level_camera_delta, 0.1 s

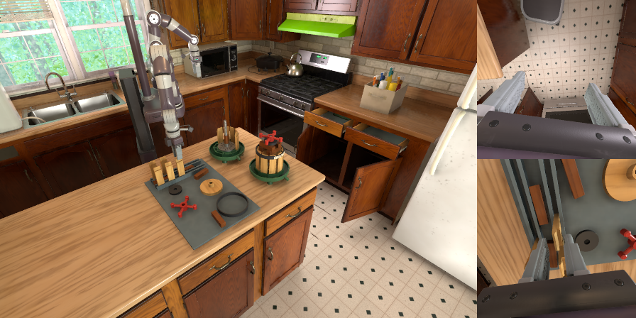R -335 707 1076, 0 100 1, 62 0 -78, 26. L -317 505 1855, 1 100 0, -37 1 93, 94. Base. Camera 1777, -2 57 82, 100 3 0

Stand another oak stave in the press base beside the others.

R499511500 L500500500500500500500 B500500500
